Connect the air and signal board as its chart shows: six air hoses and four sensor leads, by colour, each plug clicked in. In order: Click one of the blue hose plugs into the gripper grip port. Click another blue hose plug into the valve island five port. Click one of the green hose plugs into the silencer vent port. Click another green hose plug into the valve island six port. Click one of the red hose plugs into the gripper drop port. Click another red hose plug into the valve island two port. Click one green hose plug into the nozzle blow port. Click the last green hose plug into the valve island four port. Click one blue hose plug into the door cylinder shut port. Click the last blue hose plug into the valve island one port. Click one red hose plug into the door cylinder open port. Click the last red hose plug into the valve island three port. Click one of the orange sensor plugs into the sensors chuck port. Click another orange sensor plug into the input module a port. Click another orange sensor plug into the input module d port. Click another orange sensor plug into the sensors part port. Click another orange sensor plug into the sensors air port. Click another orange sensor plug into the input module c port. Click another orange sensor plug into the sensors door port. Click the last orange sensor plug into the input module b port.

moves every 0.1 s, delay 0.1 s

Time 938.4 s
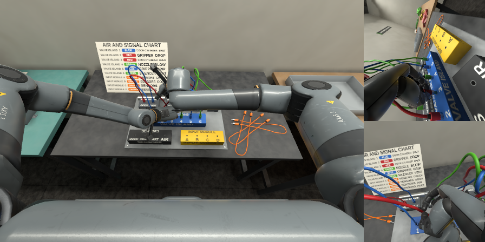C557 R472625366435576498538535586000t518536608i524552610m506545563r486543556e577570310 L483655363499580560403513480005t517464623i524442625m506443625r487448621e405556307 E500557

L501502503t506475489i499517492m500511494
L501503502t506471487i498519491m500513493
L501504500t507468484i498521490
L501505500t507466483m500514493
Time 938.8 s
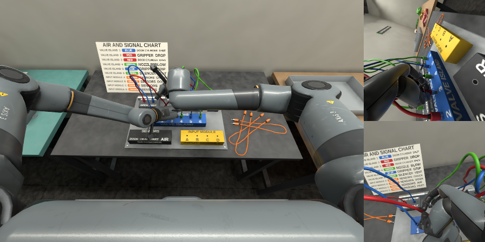C557 R472625366435576498538535586000t518536608i524552610m506545563r486543556e577570310 L483656364499580560403514480005t517465623i524443624m506443625r487448621e405556308 E500557

L500506500m500514492
hold
hold
hold
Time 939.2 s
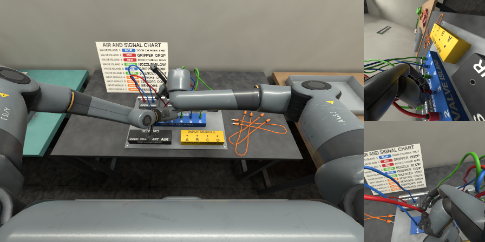C557 R472625366435576498538535586000t518536608i524552610m506545563r486543556e577570310 L483656363499580560403514480005t517464623i524443624m506443625r487448621e405557307 E500557

Lt504481494i499512495r499493500
Lt505477492
Lr499493500
Lt505476491r499492500
R500500501 Lt505477492r499491500
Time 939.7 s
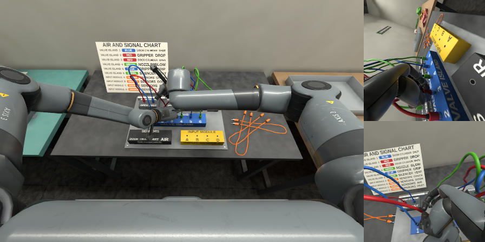C557 R472625366435576498538535586000t518536608i524552610m506545563r486543556e577570310 L483657363499580560403514480005t516466624i524443624m506444625r486441621e405557307 E500557

Lt505478492r499491500
Lr499490500
hold
hold
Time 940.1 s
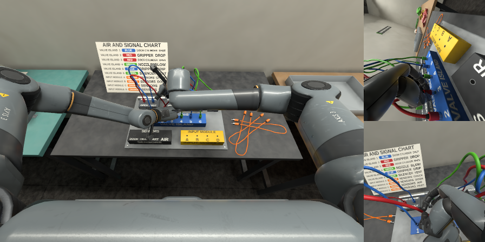C557 R472625366435576498538535586000t518536608i524552610m506545563r486543556e577570310 L483657363499580560403514480005t516466624i524443624m506444625r485430621e405557307 E500557

L500504501499500501500
L499506501
L500507502496499503500
L501507503493499504500
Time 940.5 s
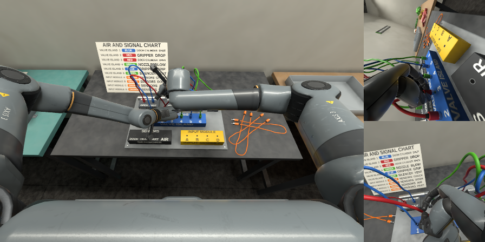C557 R472625366435576498538535586000t518536608i524552610m506545563r486543556e577570310 L483657364498580559403512480005t516466624i524443624m506444624r485427621e405557308 E500557

L503509501498499505500
L503510498505499505500
L500510496509500501500e502511500
L497510495508502496500e487522490
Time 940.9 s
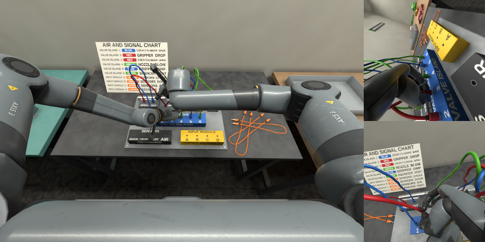C557 R472625366435576498538535586000t517536608i524552610m506545563r486543556e577570310 L484658363492579561403507478006t515467624i524444623m506445624r485427621e410553311 E500557

L494510497503503492500e482522486
L492510499497504490500e487516489
L493511501492503494500e493507494
L495512503489500500500e503500502
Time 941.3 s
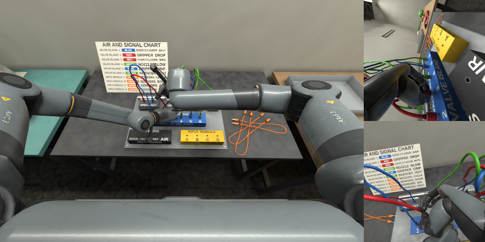C557 R472625366435576498538535586000t517536608i524552610m506545563r486543556e577570310 L483657364504577564403520483005t515466624i524444623m506443624r485427621e404560307 E500557

L498512503490498505500e507498505
L501513501493498509500e516494511
L502515499499498510500e523490515
L501516497504498508500e519497511
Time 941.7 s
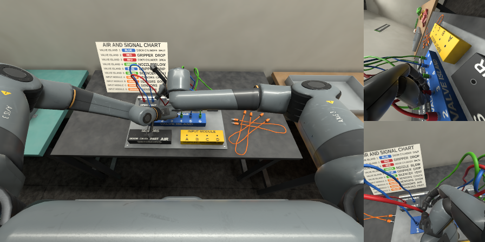C557 R472625366435576498538535586000t517536608i524552610m506545563r486543556e577570311 L483657365497583556403511479005t515467624i524445623m506445623r485427621e407556309 E500557

L498515497503500502500e498515497
L494513497501501496500
L494513498500501495500
R499500502 L495511499
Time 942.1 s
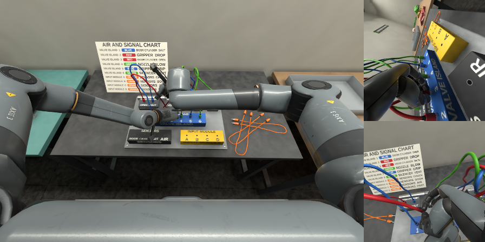C557 R472624366435576498538535586000t517536608i524552610m506545563r486543556e576570311 L483659364497579561403512480005t515467624i524446623m506445623r485427621e407558309 E500557

L496506499t506477492r499492500
L497500499t506478493
L498500499t506479493i499510495
Li499511495
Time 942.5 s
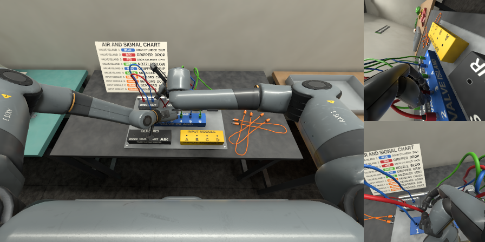C557 R472625366435576498538535586000t517536608i524552610m506545563r486543556e576569309 L483658363498580560403512480006t516467624i524445623m506444624r484420621e405558307 E500557

Lt505480494
Lt504480494
hold
L498501499t503485496i499508497m500510495
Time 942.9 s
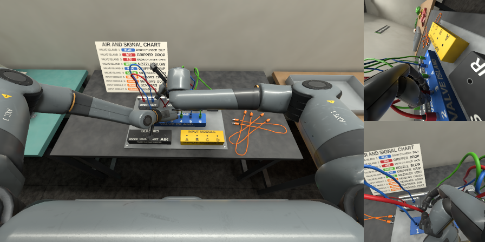C557 R472625366435576498538535586000t517536608i524552610m506545563r486543556e577569310 L483658363498580560403513480006t516467624i524445623m506444624r484419621e405558307 E500557

L498500500t501495499i500503499m500503499
L499500501t500501500i500499500m500499500
Lt500501500i500499500m500499500r500498500
Lt500502500i500498500m500498500r500497500
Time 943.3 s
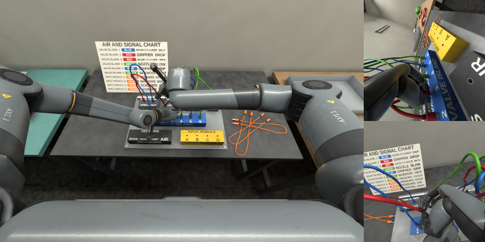C557 R472625366435576498538535586000t517536608i524552610m506545563r486543556e577569310 L483658363498580560403512480009t515469624i524444623m506443625r484419621e405558307 E500557

Lt501502500i500498500m500498499r500496500
L500500500t501505499i501494500m500493499r500495500
L502498500500500502500t501503499i501491501m500493499r500497500
L503496499501499504500i501490501m500494500r500499500
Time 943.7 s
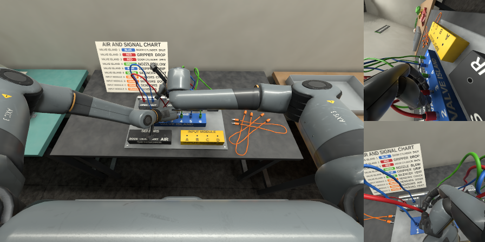C557 R472625366435576498538535586000t517536608i524552610m506545563r486543556e577569310 L483658363498580560403512480016t516472624i525440623m506438624r484414621e405558307 E500557

L503496499501499505500t501500500i500496501m500498501r500503500
L503497499501499505500i500500501r500504500
L501498499501499503500r500505500
Lt500499500r500505500
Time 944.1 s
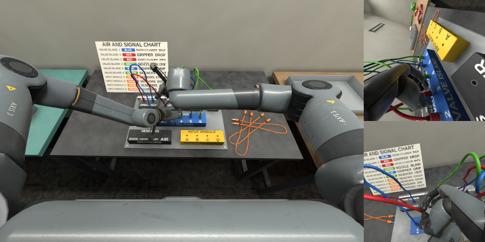C557 R472625366435576498538535586000t517536608i524552610m506545563r486543556e577569310 L484657363491579561403506478022t517473624i525434625m506435625r484417621e409553310 E500557

Lr500505500
Lr500504500
Lr500504500
Lt500498500i500503500m500503500r500502500
Lt500495500i499505500m500505500r500505500
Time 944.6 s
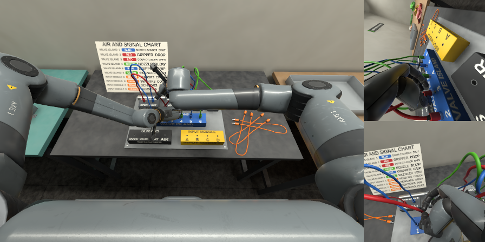C557 R472625366435576498538535586000t517536608i524552610m506545563r486543556e577569310 L484657363491579561403506478021t517472624i525434625m506435625r485423621e410553310 E500557

Li499506500m500505500r500505500
Lt500495500i499506500m500505500r500505500
Lt500501500i499506500m500505500r500505500
Li499506500m500505500r500505500
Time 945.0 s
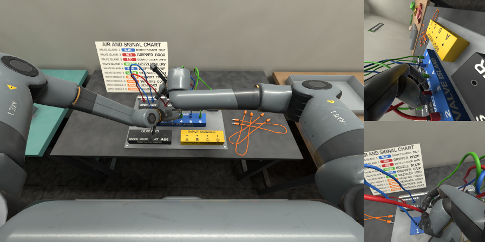C557 R472625366435576498538535586000t517536608i524552610m506545563r486543556e577569310 L484657363491579561403506478012t517469624i525440625m506440625r485428621e410553310 E500557

Li499506500m500501500r500505500
Lt501490497i500504498m500502498r501508500
Lt503475492i499510495m500505497r501512500
Lt505463484i499517491m500509495r501515500
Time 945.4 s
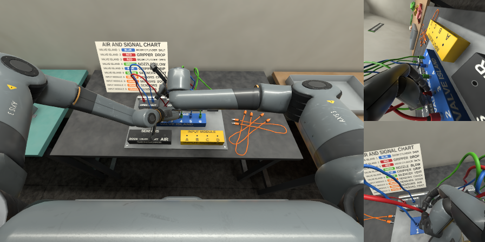C557 R472625366435576498538535586000t517536608i524552610m506545563r486543556e577569310 L484656363491579561403506478009t517470624i524446625m506443625r486434621e410553310 E500557

Lt505463482i499518490m500512494
L500499500m500514494
Lt505467483i499519490m500515493r500503500
hold
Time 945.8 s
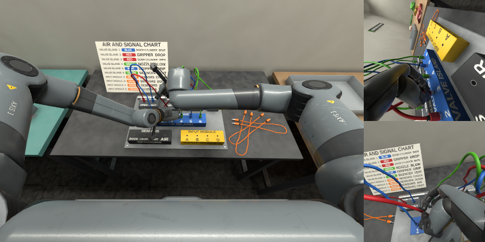C557 R472625366435576498538535586000t517536608i524552610m506545563r486543556e577569310 L484656363491579561403506478003t517463623i524447624m506441625r487449621e410553310 E500557

Lt504468484m500517491
hold
hold
hold
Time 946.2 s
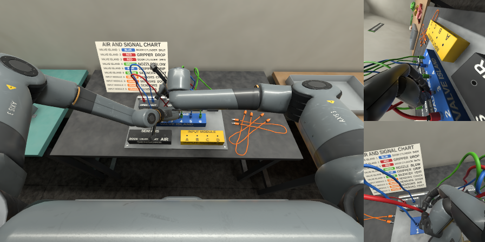C557 R472625366435576498538535586000t517536608i524552610m506545563r486543556e577569310 L484656363491579561403506478002t517463622i524447624m506441626r487450621e410553310 E500557

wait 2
Lt502482494i500506497m500514493r499493500
Lt503479493
Lr499493500
Lt502478492r499493499
Lr499492499
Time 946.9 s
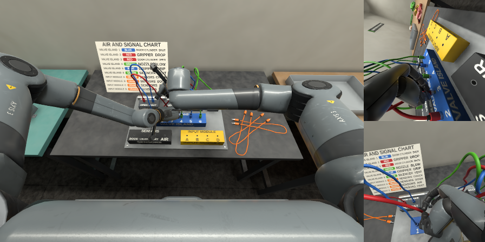C557 R472625366435576498538535586000t517536608i524552610m506545563r486543556e577569310 L484656363491579561403506478003t517463623i524447624m506440626r487443621e410553310 E500557

Lt502480493r499491500
Lr499489501
hold
hold
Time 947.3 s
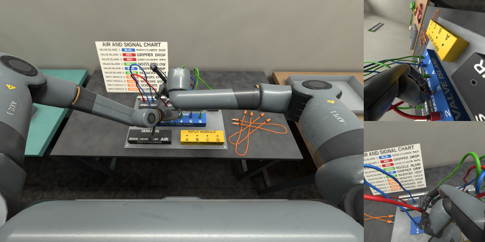C557 R472625366435576498538535586000t517536608i524552610m506545563r486543556e577569310 L484656363491579561403505478003t517464624i524447623m506440626r486433621e410553310 E500557

L502503497505500500500e498509498
L502505495509500501500e496516496
L501506497504499502500
L502506500497499503500
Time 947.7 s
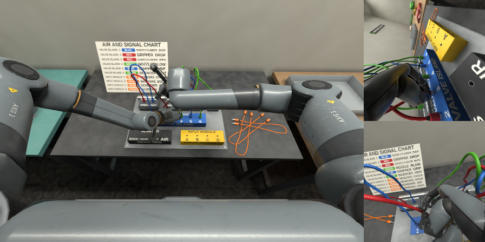C557 R472625366435576498538535586000t517536608i524552610m506545563r486543556e577569310 L484657362490575566403506478003t517464624i524447623m506441626r485428621e409556310 E500557

Rt501507497 L504506500499499505500e508501504
L504508497504499505500e507511502
L501509495508500501500e498518496
L498509494508502496500e492521492
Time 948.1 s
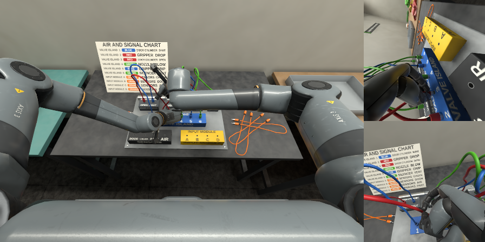C557 R472625366435576498538535586000t517536608i524552610m506545563r486543556e577570310 L484658363484572567403501476003t515464624i524448623m506441625r485428621e411557311 E500557

L496508497504504492500t504480493r499490500e488517490
L495507500498505490500t504481494i500502499
L493505504493503493500i500504498
L494505506490500498500t503484494m500511494
